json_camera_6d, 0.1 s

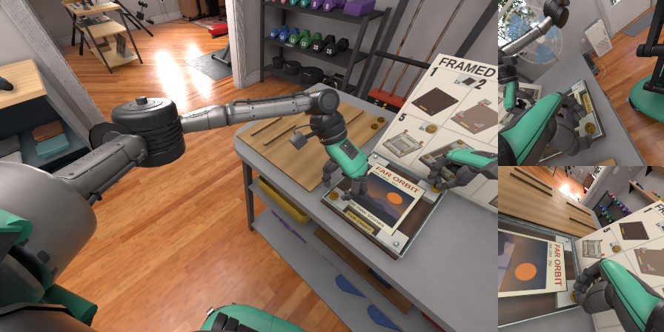R 491 44 524, 4 66 75, -11 -75 66, 1, tips 16 40 123, 23 56 126, 6 56 125, -10 40 65, -21 39 59. L 223 57 512, 5 66 75, -73 -49 48, 35, tips 15 -22 125, 24 -71 125, 7 -72 125, -10 -40 66, -22 -40 59. Base. Head 19 42. Camera 1297, -4 -66 -75
{"right": {"position": [0.491, 0.044, 0.524], "rotation": [-0.993, 0.109, -0.044, -0.111, -0.747, 0.655], "gripper": 0.001, "thumb": [0.016, 0.040, 0.123], "index": [0.023, 0.056, 0.126], "middle": [0.006, 0.056, 0.125], "ring": [-0.010, 0.040, 0.065], "little": [-0.021, 0.039, 0.059]}, "left": {"position": [0.223, 0.057, 0.512], "rotation": [-0.685, 0.566, -0.459, -0.727, -0.488, 0.483], "gripper": 0.035, "thumb": [0.015, -0.022, 0.125], "index": [0.024, -0.071, 0.125], "middle": [0.007, -0.072, 0.125], "ring": [-0.010, -0.040, 0.066], "little": [-0.022, -0.040, 0.059]}, "base": [0.000, 0.000, 0.000], "head": [0.340, 0.739]}

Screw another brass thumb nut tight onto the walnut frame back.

{"right": {"position": [0.491, 0.053, 0.532], "rotation": [-0.993, 0.109, -0.045, -0.111, -0.744, 0.659], "gripper": 0.007, "thumb": [0.015, 0.036, 0.124], "index": [0.024, 0.057, 0.126], "middle": [0.006, 0.057, 0.125], "ring": [-0.010, 0.040, 0.066], "little": [-0.021, 0.039, 0.060]}, "left": {"position": [0.223, 0.057, 0.512], "rotation": [-0.685, 0.565, -0.460, -0.727, -0.488, 0.483], "gripper": 0.034, "thumb": [0.016, -0.022, 0.125], "index": [0.024, -0.071, 0.125], "middle": [0.007, -0.072, 0.125], "ring": [-0.010, -0.040, 0.066], "little": [-0.022, -0.040, 0.059]}, "base": [0.000, 0.000, 0.000], "head": [0.340, 0.737]}
